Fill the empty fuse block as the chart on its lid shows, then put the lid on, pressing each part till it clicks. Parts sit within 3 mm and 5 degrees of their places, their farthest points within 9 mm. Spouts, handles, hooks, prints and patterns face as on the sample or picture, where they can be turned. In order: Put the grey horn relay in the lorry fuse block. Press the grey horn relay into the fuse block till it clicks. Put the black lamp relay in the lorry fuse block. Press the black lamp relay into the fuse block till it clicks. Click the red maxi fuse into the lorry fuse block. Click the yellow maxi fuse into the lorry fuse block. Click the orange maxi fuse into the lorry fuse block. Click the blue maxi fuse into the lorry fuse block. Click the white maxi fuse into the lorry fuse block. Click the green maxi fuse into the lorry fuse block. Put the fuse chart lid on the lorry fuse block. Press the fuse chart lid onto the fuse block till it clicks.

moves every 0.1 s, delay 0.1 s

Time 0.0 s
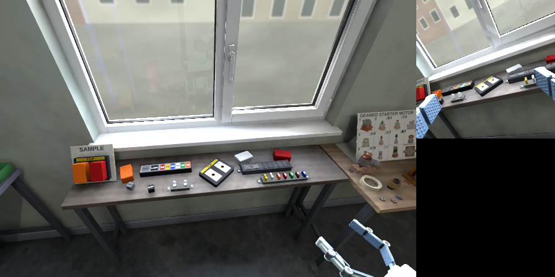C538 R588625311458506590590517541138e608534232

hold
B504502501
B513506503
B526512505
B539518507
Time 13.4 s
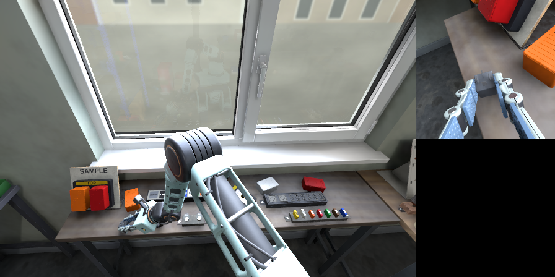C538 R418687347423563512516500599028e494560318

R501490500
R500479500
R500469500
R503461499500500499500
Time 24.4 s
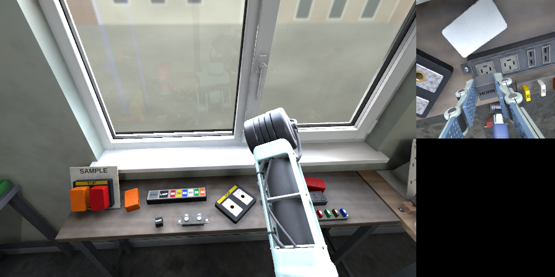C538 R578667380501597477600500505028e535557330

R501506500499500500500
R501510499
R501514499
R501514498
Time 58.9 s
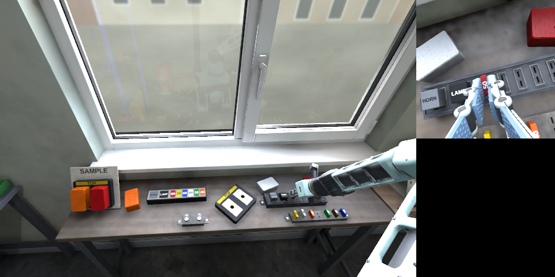C537 R599677377497588548600500506008e597542296

R500515500
R500517500
R500517500
R500516500
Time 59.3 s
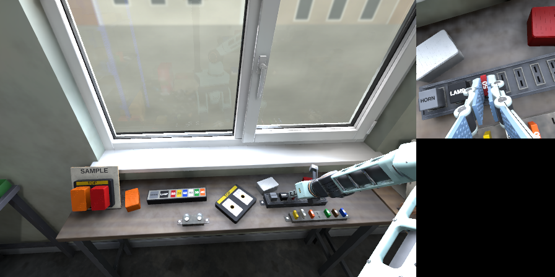C537 R600678378497587549600500506008e599543297

R500510500
R500504500
R500502500
hold
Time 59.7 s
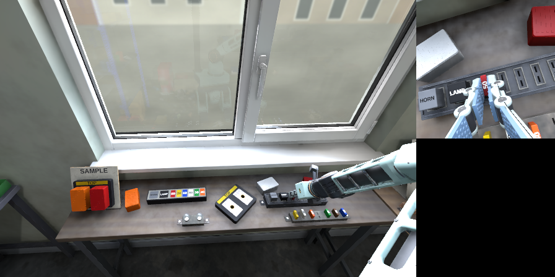C538 R599678377497587548600500506008e598542295

hold
R500501498
R500500497
R500500496
R500501495
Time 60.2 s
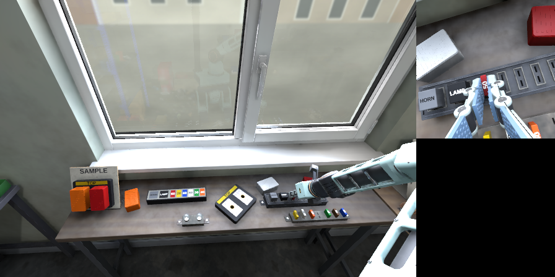C538 R599678376497588548600500506008e598542295

R500504494
R500506495
R500508495
R500511496
R500513496
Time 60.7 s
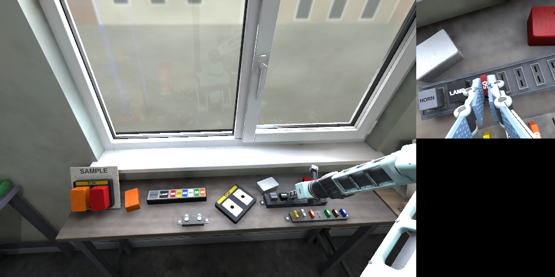C537 R599678377497587549600500506008e599543295

R500515497
hold
R500514498
R500509499
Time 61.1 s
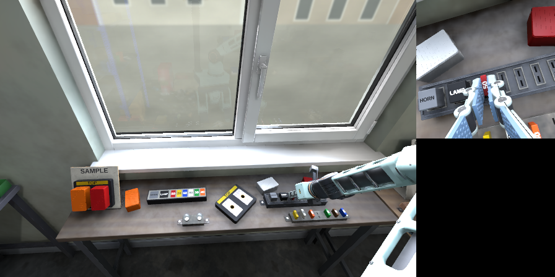C537 R600678377497587550600499506008e600543295

R500503500
R500502500
hold
hold
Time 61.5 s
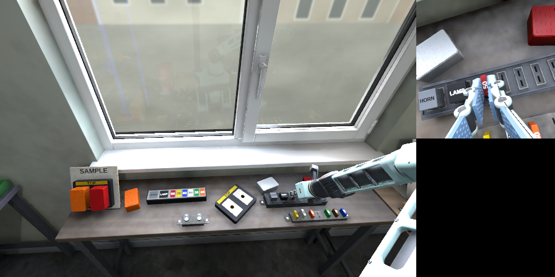C538 R599678377497588548600500506008e598542295

R500498500
R500493500
R500490499
R500487499500500500500
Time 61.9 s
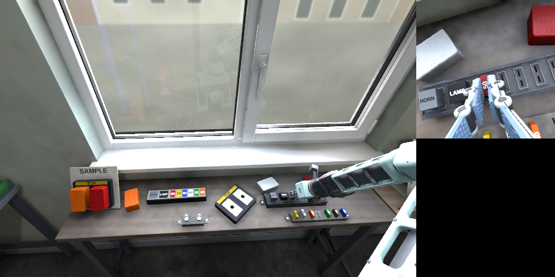C538 R599678376497588547600500506008e596541295

R500486499
R500485499
hold
R500486499
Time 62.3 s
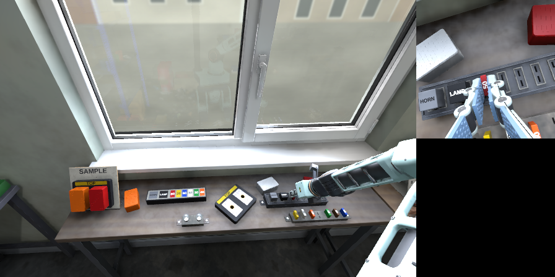C538 R599678376497588547600500506008e596541295

R500487499
R500489499
R500491499
R500494499
R500496499
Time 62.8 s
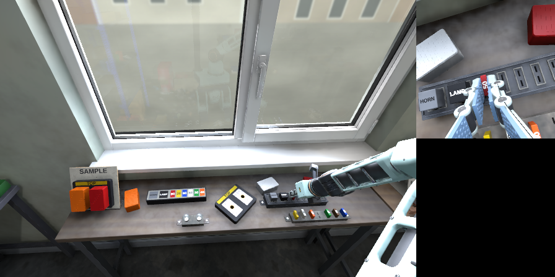C538 R599678376497588547600500506008e596541296

R500498499
R500500499
R500502498
hold
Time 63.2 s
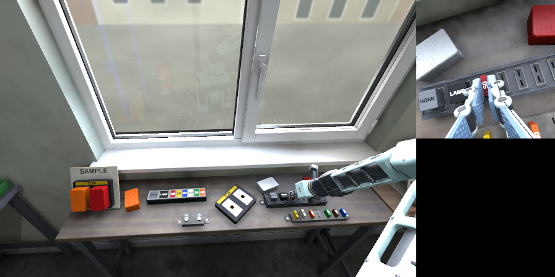C538 R599678377497588547600500506008e597542296

hold
R500506498
R500510498
R500513498
